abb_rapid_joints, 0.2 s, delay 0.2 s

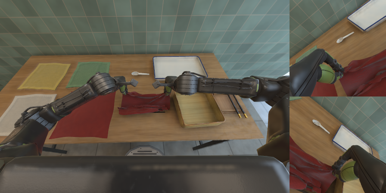R joints 75 46 -92 128 36 -80 87, 432 -121 105, 1 4 -100, 100 1 2, 0, tips 13 34 125, 23 46 124, 8 48 125, -10 43 56, -22 42 51. L joints 42 37 -55 127 26 -93 67, 433 110 104, 0 -9 -100, -100 -1 0, 0, tips 15 -38 125, 24 -48 125, 7 -49 126, -10 -43 56, -22 -42 51. Torso joints 449. Base. Head 0 57. Camera 93 0 584, 54 0 -84, 0 -100 0
T_ROB_R: MoveAbsJ [74.7,45.9,-92.3,127.8,35.5,-79.9,87.4], vmax, fine, tool0;
T_ROB_R: g_MoveTo 0.0;
T_ROB_R: Set_thumb [13.4,33.9,125.0];
T_ROB_R: Set_index [22.6,45.9,124.2];
T_ROB_R: Set_middle [7.8,47.5,125.4];
T_ROB_R: Set_ring [-9.9,42.7,55.7];
T_ROB_R: Set_little [-21.9,41.6,50.8];
T_ROB_L: MoveAbsJ [41.8,37.4,-54.8,126.9,26.2,-93.2,66.8], vmax, fine, tool0;
T_ROB_L: g_MoveTo 0.0;
T_ROB_L: Set_thumb [14.8,-37.5,125.1];
T_ROB_L: Set_index [24.3,-47.8,124.9];
T_ROB_L: Set_middle [7.1,-48.8,125.5];
T_ROB_L: Set_ring [-9.7,-42.9,55.8];
T_ROB_L: Set_little [-21.8,-41.5,51.0];
Set_torso [449.0];
Set_base [0.0,0.0,0.0];
Set_head [-0.1,57.2];

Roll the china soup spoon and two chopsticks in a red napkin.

T_ROB_R: MoveAbsJ [73.5,45.2,-92.5,123.8,33.4,-76.6,86.4], vmax, fine, tool0;
T_ROB_R: g_MoveTo 0.3;
T_ROB_R: Set_thumb [16.8,55.7,117.3];
T_ROB_R: Set_index [20.4,39.0,121.0];
T_ROB_R: Set_middle [4.8,38.2,120.0];
T_ROB_R: Set_ring [-10.2,42.6,55.7];
T_ROB_R: Set_little [-21.5,41.7,50.8];
T_ROB_L: MoveAbsJ [42.3,37.4,-56.4,123.1,24.4,-89.0,66.1], vmax, fine, tool0;
T_ROB_L: g_MoveTo 0.3;
T_ROB_L: Set_thumb [16.9,-58.2,117.3];
T_ROB_L: Set_index [20.6,-39.3,121.1];
T_ROB_L: Set_middle [5.4,-40.0,120.7];
T_ROB_L: Set_ring [-9.8,-43.2,55.6];
T_ROB_L: Set_little [-21.4,-41.5,51.0];
Set_torso [450.7];
Set_base [0.0,-0.1,0.0];
